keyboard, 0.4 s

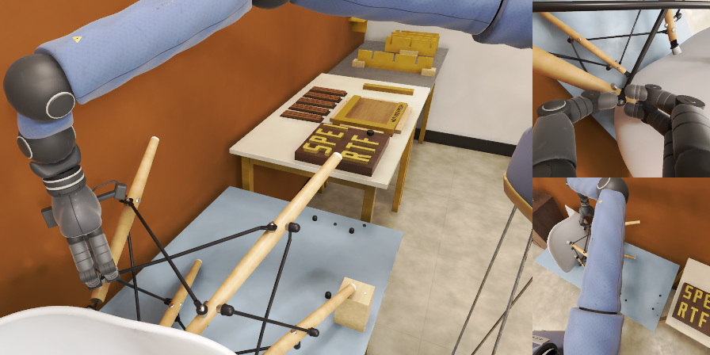R -294 535 559, 14 99 -6, 42 -12 -90, 8, tips 0 -16 159, 15 14 159, -15 15 160. Base. Camera 889, 0 51 86, 100 0 0

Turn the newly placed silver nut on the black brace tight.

> a5 w3 q44 j1
